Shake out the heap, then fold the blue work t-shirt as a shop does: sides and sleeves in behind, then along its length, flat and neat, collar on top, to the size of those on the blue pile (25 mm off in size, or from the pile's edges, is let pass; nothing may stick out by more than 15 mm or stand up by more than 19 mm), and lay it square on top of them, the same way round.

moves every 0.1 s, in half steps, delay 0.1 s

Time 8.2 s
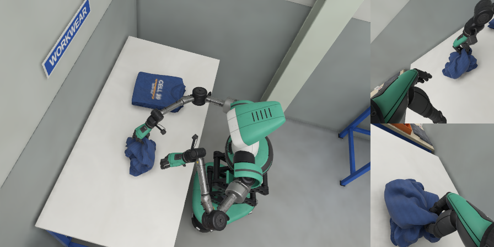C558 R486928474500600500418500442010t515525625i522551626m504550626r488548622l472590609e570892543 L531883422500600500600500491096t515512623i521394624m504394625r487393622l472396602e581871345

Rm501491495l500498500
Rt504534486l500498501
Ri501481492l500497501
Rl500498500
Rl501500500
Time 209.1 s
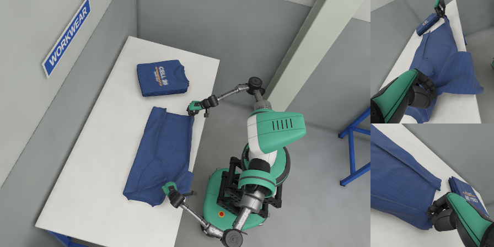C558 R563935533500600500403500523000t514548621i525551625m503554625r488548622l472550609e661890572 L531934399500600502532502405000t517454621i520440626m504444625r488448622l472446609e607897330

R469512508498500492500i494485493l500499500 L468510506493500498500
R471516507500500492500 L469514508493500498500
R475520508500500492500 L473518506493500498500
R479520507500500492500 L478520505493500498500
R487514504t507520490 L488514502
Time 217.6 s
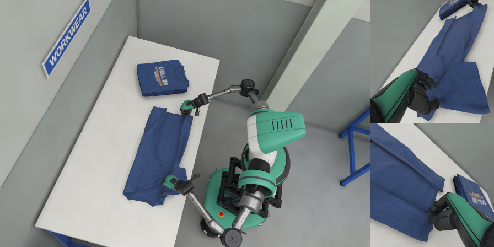C558 R554940536509600499403509523000t512549621i522553625m503555626r488547622l472549609e651894570 L533928408500600499571499430031t515474624i521429625m504428625r488427622l472425610e607895329

L531496532501462502500t500502500
L531496532500462500500
L530496530500462500500
L530496530500462500500
L530494530500462500500
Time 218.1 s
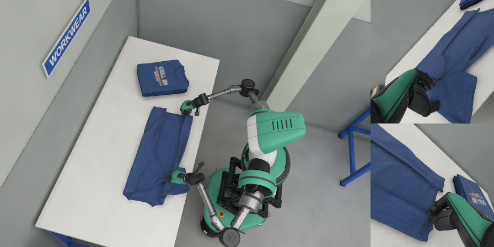C558 R554940536509600499403509523000t512549621i522553625m503555626r488547622l472549609e651894570 L541927416500600500590500456036t515478624i521427625m504428625r488427622l472425610e604897332

L531494532502462499500
L530498530502462499500
L528508523500466500500
L526520517500472500500
L525528513500476500500e488518521
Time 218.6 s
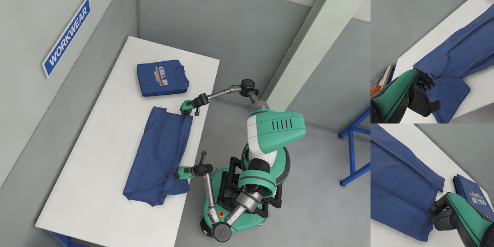C558 R554940536509600499403509523000t512549621i522553625m503555626r488547622l472549609e651894570 L549927423500600500599500487036t515479624i521427625m504428625r488427622l472425610e596905340

L524530511500476500500
L524528509500476500500
L523526512499476498500
L515516508
L505506503500494500500
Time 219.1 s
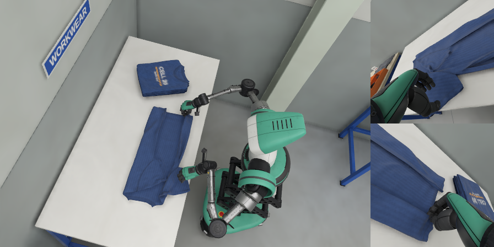C558 R554940536508600499403509523000t512549621i522553625m503555626r488547622l472549609e651894570 L555934426500600500600500509036t515479624i521427625m504428625r488427622l472425610e594911346

hold
hold
hold
L501512504499496503500
L502526506498494507500
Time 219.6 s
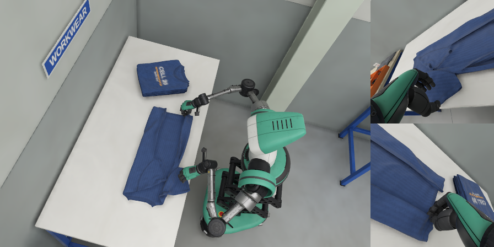C558 R554940536508600499403509523000t512549621i522553625m503555626r488547622l472549609e651894570 L555935426500600500599500511036t515479624i521427625m504428625r488427622l472425610e593912347

L502534508499492509500
L500532508499492511500
L500532508499492511500
L500532506499492509500
L501526504
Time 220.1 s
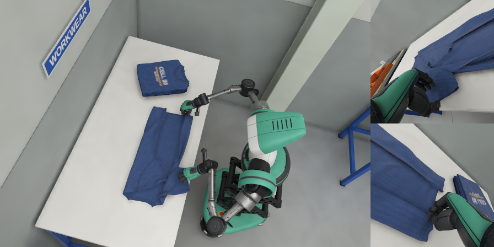C558 R554940536509600499403509523000t512549621i522553625m503555626r488547622l472549609e651894570 L555943428492600499598508518036t515479624i521427625m504428625r488427622l472425610e594916349

L501518502499498503500
L500512500
L500512500
L500512500
L502512499
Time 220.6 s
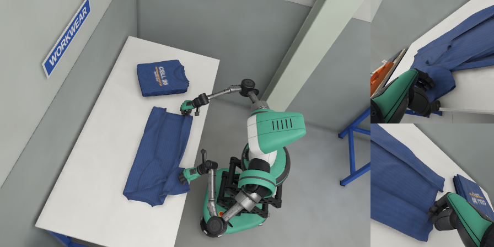C558 R554940536508600499403509523000t512549621i522553625m503555626r488547622l472549609e651894570 L555947429490599498597510520036t515479624i521427625m504428625r488427622l472425610e595918350

L502512499
R499500498499500498500
Lt501502501
hold
R498500501
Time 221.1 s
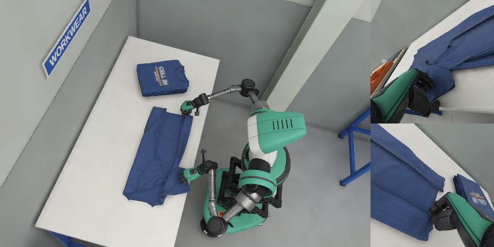C558 R554939536509600498403509523000t512549621i522553625m503555626r488547622l472549609e650894570 L555947429490600498598510520035t514477624i521427625m504428625r488427622l472425610e595918350

Lt501501501i500501500m500501500r500502500l500501500
L497512499t501499500m499500500l500502500
L495512497t501492499i500504500m500502500r500504500l500504500
L493512498t502483496i500508498m500504499
L491512497t503476493i500511497m500506498r500504500l500504500
L491508497t503477493i500511497m500507498r500504500l500504500
L493502498t502483494i499511498m500507499r500504500l500504500
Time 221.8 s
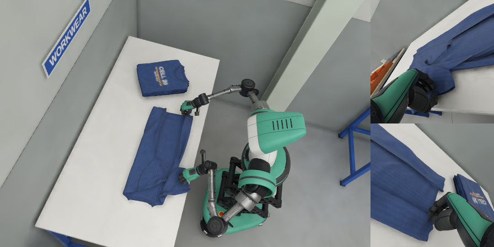C558 R554940536509600498403509523000t512549621i522553625m503555626r488547622l472549609e650894570 L554949428490600498598510520008t516459619i521437623m504434623r488432622l472430610e595918350

L496500499i499508498m500506499r500504500l501504500
L496500499t501490496i499509498m500505500r500504500l501504500
L495502497t501489495i500510497m500505499r500505500l500504500
L495502497t501488495i500511497l500504500
L495502497t501487494i500512496m500504499r500503500l500503500
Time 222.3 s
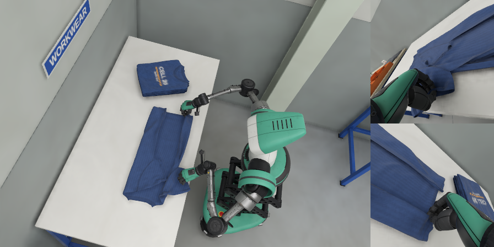C558 R554940536509600498403509523000t512549621i522553625m503555626r488547622l472549609e650894570 L553948428490599498597510520000t517454619i520440623m504442622r488439622l472437610e595918349

L496502499i500513496r500503500l500503500
L494502500t501486494m500504500
L494502500i499514496r500502500l500502500
L493502498t501485493m501504499r500502500l500502500
L495502497t502484493i499515495m501505499r500502500l500502500
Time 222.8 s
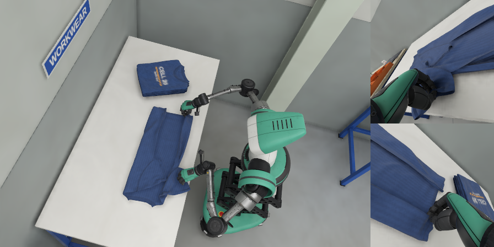C558 R554940536509600498403509523000t512549621i522553625m503555626r488547622l472549609e650894570 L551948428490599498597510520000t517454620i521440625m504444623r488443622l472441610e595917349

Lt502483492i500516495r500502500l500502500
Li500516494m500505498r500502500l500502500
Lt502482491i499517494m500505498r500502500l500502500
Lt501481491m500506498
Lr500501500l500501500
Li499517493r500501500l500501500
Lt502480490i499518493m500506497r500502500l500502500
hold
Li500518493
hold
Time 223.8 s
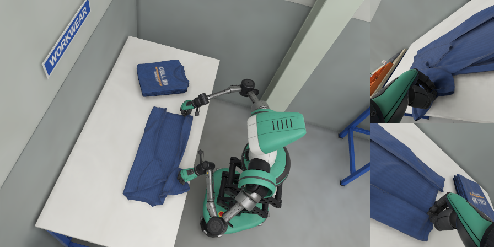C558 R554940536509600498403509523000t512549621i522553625m503555626r488547622l472549609e650894570 L551948428490599498597511520000t516454621i520441626m504445624r488448622l472446610e595917349

hold
L492482502501506497500e492484496
R498500501 L485460505501514496500
L478444505501518496500t502480490
R498498501 L476448505500518494500
L469450508500518494500
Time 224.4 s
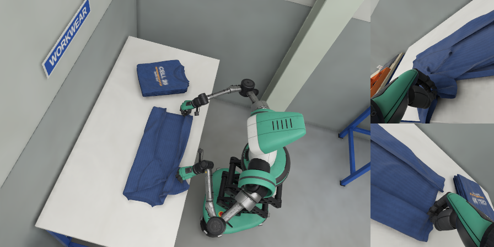C558 R554940536509600498403509523000t512549621i522553625m503555626r488547622l472549609e650894569 L548940429492600499599508511000t517453621i521440626m504446624r488448622l472446610e593913348

R498498501 L461450508500520494500i499519493
L455454510500520494500
L453460510500520494500m501506497r500501500
L447466512500520494500t502479489l500501500
R498498501 L445470513501520496500m501507497
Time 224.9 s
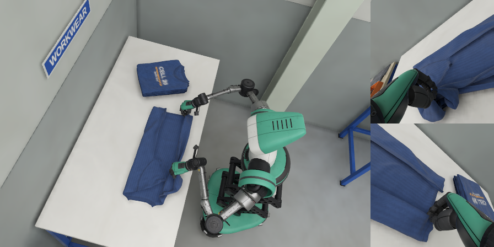C558 R554939536509600498403509523000t512549621i522553625m503555626r488547622l472549609e650894569 L538929431498600500600502494000t517453621i523441626m504446624r488449622l472446610e589909350

R496500501 L442478514501520496500
R492502502499500498500 L441488512501520496500
R492504502 L439496513500520494500i497519492
R492504502499500496500 L439502513498520494500
R492504502 L442508514498520494500
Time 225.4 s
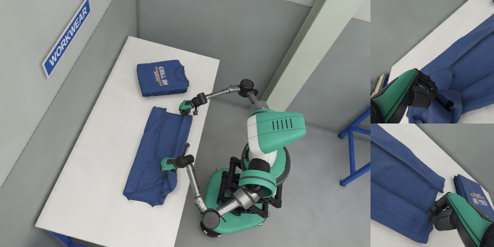C558 R552940537510599498403510523000t512549621i522553625m503555626r488547622l472549609e649894569 L523925435504600499597496476000t517453621i523441626m505446624r488449622l472447610e584907356

R492504502 L445516513499518496500
R492502502499500498500 L449524512499518496500
R492502500 L453528510499518496500
R492502500499500496500 L459530511499518496500
R494504502 L469530508499516496500
